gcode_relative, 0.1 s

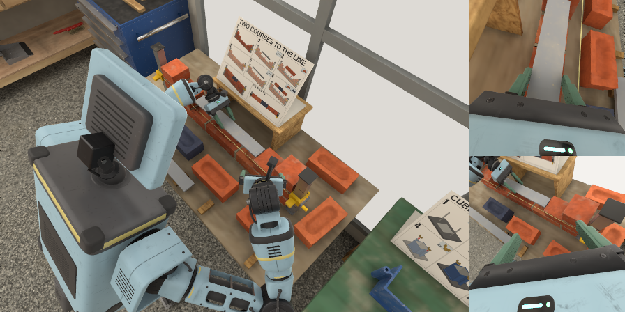R 480 -232 373, 52 48 -71, 68 -73 0, 110. L 656 148 145, -1 -71 -71, -100 1 0, 59. Base. Camera 130 -490 1191, 35 39 -85, 74 -67 0

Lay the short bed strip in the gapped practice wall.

T2 G91 G1 X-2.1 Y-0.6 Z-12.4 A0.0 B0.0 C0.0 S47.4
